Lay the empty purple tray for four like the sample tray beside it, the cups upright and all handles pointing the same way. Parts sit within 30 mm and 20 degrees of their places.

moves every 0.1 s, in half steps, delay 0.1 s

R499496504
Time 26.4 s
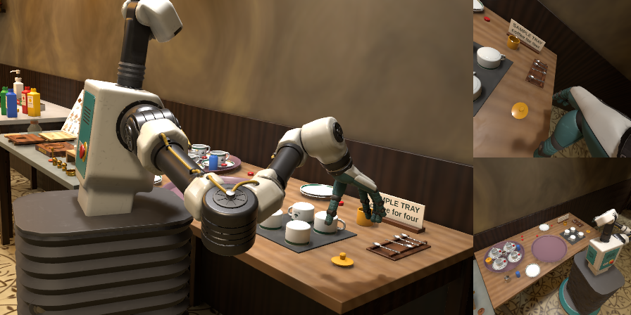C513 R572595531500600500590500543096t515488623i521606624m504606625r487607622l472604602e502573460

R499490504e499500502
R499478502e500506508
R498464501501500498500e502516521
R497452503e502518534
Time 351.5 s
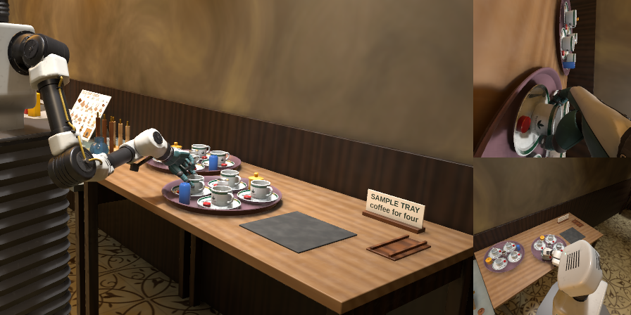C513 R471618675571571496505500600058t515510624i524583625m506583625r490543556l478542551e396587585

hold
hold
R498498501t501511500i500495500m500495500
Rt501500500i500499500m500499500
Rt500498500i500502500m500502500
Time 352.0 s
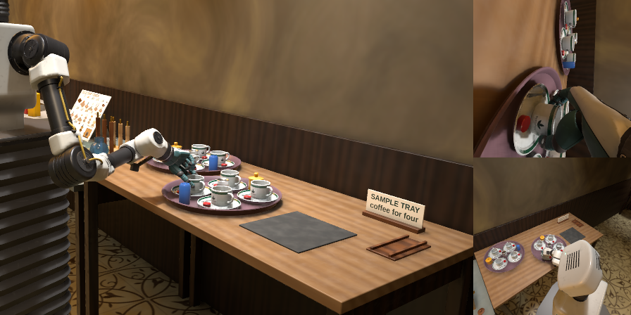C513 R471618675571571496505500600058t515509624i524583625m506583625r490543556l478542551e397586585

Rt499496500i500504500m500504500
Rt499491500i500511500m500511500r500499502l500499501
Ri500509500m500509500r500500504l501497503
Rt500496500r500499503l500498504
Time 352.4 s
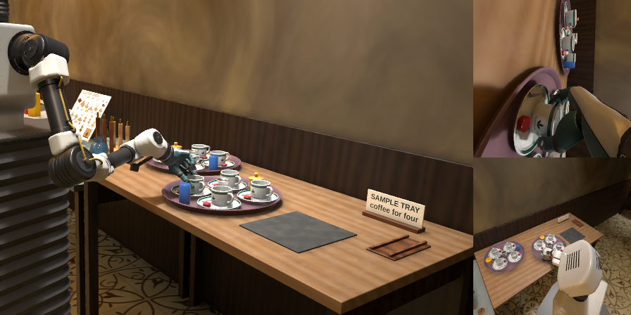C513 R471618675571571496505500600069t515504625i524588626m506588625r490543556l478542551e397586585

Ri500501500m500501500r500498506l501499506
R498486501r500498505
R498468501r500499505l501500504
R495444503t500488499i499509500m500513500r500500502l500500502
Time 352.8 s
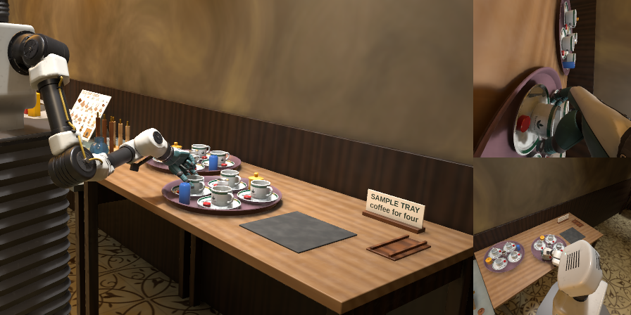C513 R471617675571571496505500600079t515500625i524594625m506593625r490540563l479540557e397586585

R495418503i499510500r500500502
R482406503
R461408505i500504499
R443416508
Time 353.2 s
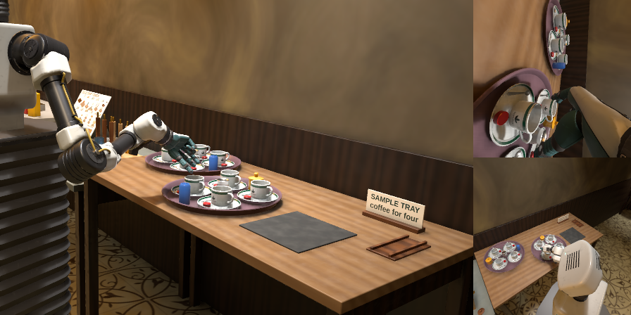C513 R468599675571571496505500600096t515488623i523602625m506606625r490540566l478540559e406580581

R434420509
R445440508
R471470506
R493492504
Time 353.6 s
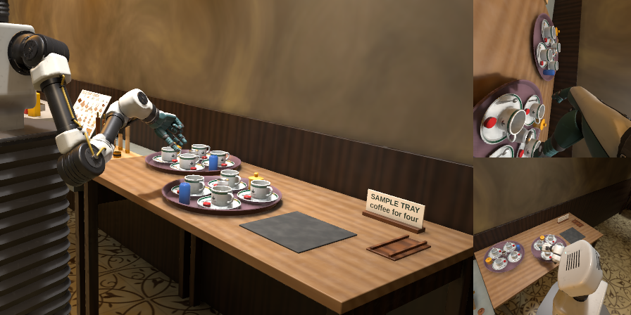C513 R457586676571571497505500600096t515488623i523606624m506606625r490540566l478540559e401586587

hold
hold
hold
hold
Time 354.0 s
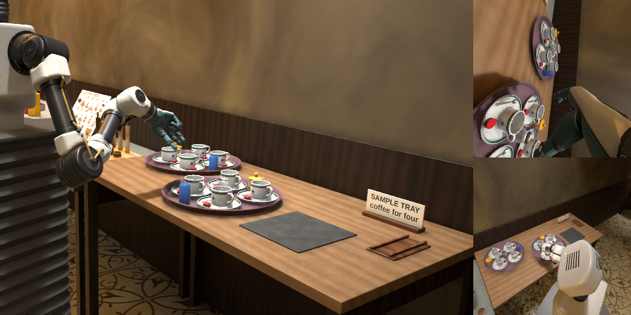C513 R457585676571571496505500600096t515488623i523606624m506606625r490540566l478540559e400587589

R496496505
hold
R497498503
hold
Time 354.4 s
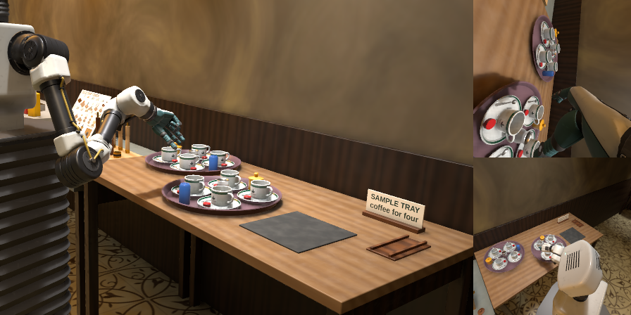C513 R456585676571571496505500600096t515488623i523606624m506606625r490540566l478540559e399587590

hold
hold
hold
hold
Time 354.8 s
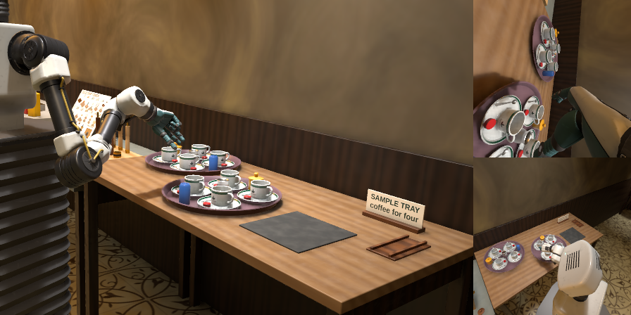C513 R456585676571571496505500600096t515488623i523606624m506606625r490540566l478540559e399587590

hold
hold
hold
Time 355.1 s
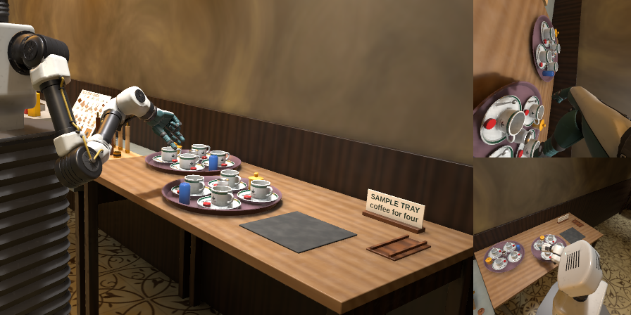C513 R456585676571571496505500600096t515488623i523606624m506606625r490540566l478540559e399587590

hold
hold
hold
hold
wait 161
done
